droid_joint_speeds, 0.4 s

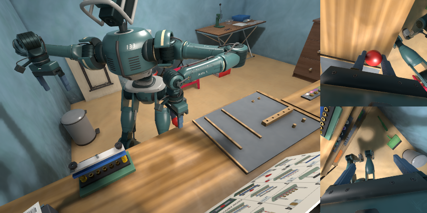R joints 130 65 -102 124 -63 100 -120, 330 -255 312, 0 0 -100, 0 -100 0, 110. L joints 83 75 -86 129 87 -90 5, 340 291 144, 0 0 -100, -76 -65 0, 42. Torso joints 311. Base. Camera 842 384 623, -76 -24 -60, -20 97 -13

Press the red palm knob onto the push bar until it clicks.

[-0.02, 0.01, -0.01, 0.02, -0.02, -0.02, 0.00, 0.00, 0.07, -0.83, 0.07, -0.47, 0.05, -0.16, 0.34, 0.69, 0.011, 0.000, 0.000, 0.000]
